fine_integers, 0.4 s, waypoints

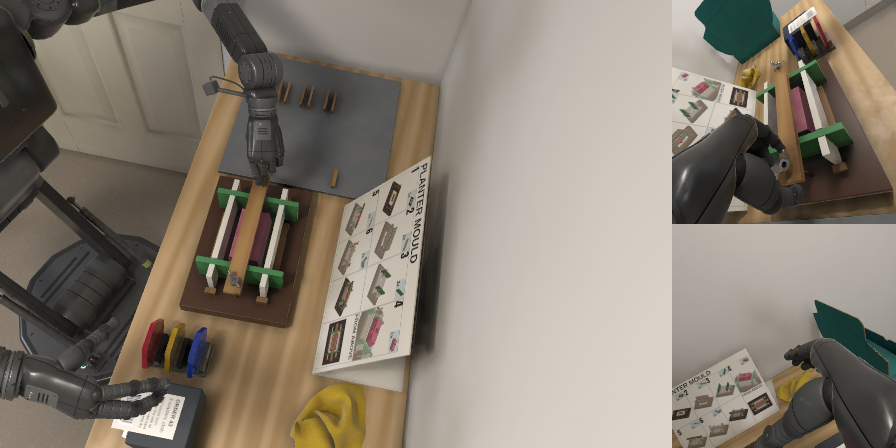R 534 -195 384, 30 82 -48, 94 -33 3, 96, tips 15 -12 123, 21 106 124, 4 106 125, -13 107 122, -28 104 102. L 421 296 139, 0 0 -100, -56 83 0, 29, tips 15 -17 125, 14 -78 126, 6 -43 74, -10 -41 66, -22 -39 59. Base. Camera 807 -281 1151, -15 47 -87, 88 46 10
53429,-19530,38411,-18641,-13523,-11305,9600,1496,-1194,12310,2111,10565,12424,395,10619,12530,-1254,10668,12163,-2815,10436,10223,42052,29620,13913,-9173,30027,16,2862,1497,-1719,12461,1381,-7827,12555,647,-4335,7412,-1012,-4056,6567,-2171,-3926,5908,0,0,0

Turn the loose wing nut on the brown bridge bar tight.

53360,-19556,38435,-18642,-13532,-11313,9600,1493,-1193,12310,2112,10562,12425,393,10616,12531,-1256,10666,12164,-2815,10434,10224,39651,31749,13860,-9152,30049,8,2862,1502,-1713,12460,1433,-7884,12525,642,-4337,7364,-1020,-4052,6549,-2131,-3860,5833,-6,-17,1
